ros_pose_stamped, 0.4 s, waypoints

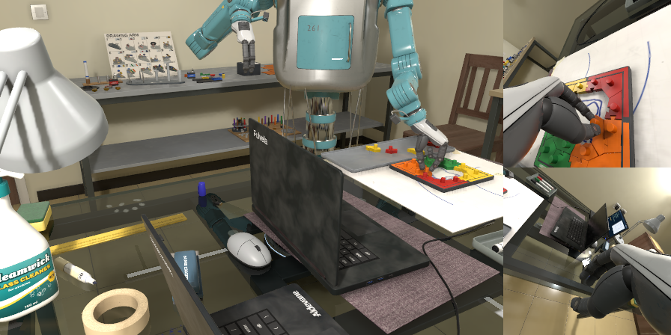R 439 -230 290, 0 0 -100, 97 26 0, 31, tips 15 24 124, 24 70 125, 6 70 125. L 532 318 28, -1 -4 -100, -27 -96 4, 2, tips 15 -34 125, 16 -58 126, 7 -44 71. Base. Camera 1711 6 469, -91 -16 -37, -17 99 -1
right_pose: {position: {x: 0.4387, y: -0.2296, z: 0.2897}, orientation: {x: -0.610, y: -0.793, z: 0.000, w: 0.000}}
right_gripper: {position: 0.0315}
right_thumb: {thumb_x: 0.0152, thumb_y: 0.0238, thumb_z: 0.1240}
right_index: {index_x: 0.0236, index_y: 0.0703, index_z: 0.1249}
right_middle: {middle_x: 0.0061, middle_y: 0.0703, middle_z: 0.1250}
left_pose: {position: {x: 0.5321, y: 0.3178, z: 0.0279}, orientation: {x: 0.991, y: -0.134, z: 0.000, w: 0.019}}
left_gripper: {position: 0.0018}
left_thumb: {thumb_x: 0.0149, thumb_y: -0.0339, thumb_z: 0.1246}
left_index: {index_x: 0.0159, index_y: -0.0578, index_z: 0.1257}
left_middle: {middle_x: 0.0067, middle_y: -0.0436, middle_z: 0.0707}
base: {forward: 0.0000, left: 0.0000, turn_left: 0.000}

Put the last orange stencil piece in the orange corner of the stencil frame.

right_gripper: {position: 0.0319}
right_thumb: {thumb_x: 0.0153, thumb_y: 0.0236, thumb_z: 0.1239}
right_index: {index_x: 0.0236, index_y: 0.0704, index_z: 0.1249}
right_middle: {middle_x: 0.0061, middle_y: 0.0703, middle_z: 0.1249}
left_pose: {position: {x: 0.5312, y: 0.3174, z: 0.0420}, orientation: {x: 0.990, y: -0.139, z: 0.000, w: 0.019}}
left_gripper: {position: 0.0071}
left_thumb: {thumb_x: 0.0147, thumb_y: -0.0296, thumb_z: 0.1248}
left_index: {index_x: 0.0160, index_y: -0.0614, index_z: 0.1257}
left_middle: {middle_x: 0.0067, middle_y: -0.0435, middle_z: 0.0705}
base: {forward: -0.0001, left: -0.0001, turn_left: 0.000}
